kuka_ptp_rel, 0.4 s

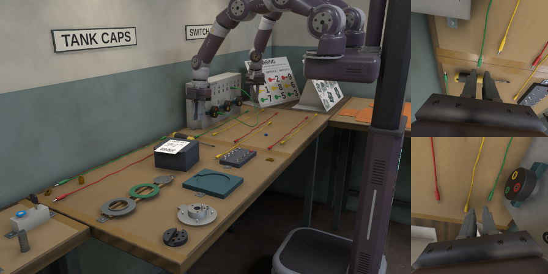R joints 2 56 22 81 -30 18 91, 505 -244 86, 8 -16 -98, 91 42 0, 18. L joints 2 58 30 56 -17 36 101, 539 243 87, -1 17 -99, -100 1 1, 18. Torso joints 835. Base. Camera -230 1371 468, 51 -79 -32, -84 -54 -2

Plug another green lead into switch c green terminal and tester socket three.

R: PTP_REL {A1 0.08, A2 2.54, A3 0.01, A4 -2.15, A5 -0.20, A6 -0.09, A7 0.26}
L: PTP_REL {A1 0.21, A2 2.79, A3 -0.44, A4 -1.86, A5 0.30, A6 -0.49, A7 -0.05}
